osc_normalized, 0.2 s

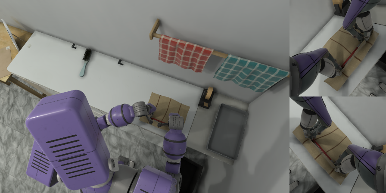R 392 -160 838, -33 -10 -94, 90 26 -35, 0, tips 12 43 124, 23 51 126, 4 55 125, -12 47 122. L 392 -11 837, -32 10 -94, -90 28 34, 0, tips 15 -41 125, 22 -49 125, 4 -50 127, -12 -55 121. Base. Camera 144 -190 1965, 30 21 -93, 39 -92 -8

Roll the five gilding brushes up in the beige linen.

[0.032, 0.000, 0.000, -0.010, 0.037, 0.033, 1.00, 0.000, 0.000, 0.000, 0.000, 0.000, 0.000, 0.000, 0.000, 0.000, 0.000, 0.000, 0.000, 0.035, -0.002, 0.001, 0.010, 0.042, -0.025, 1.00, 0.000, 0.000, 0.000, 0.000, 0.000, 0.000, 0.000, 0.000, 0.000, 0.000, 0.000, 0.000, 0.000, 0.000, 0.000]
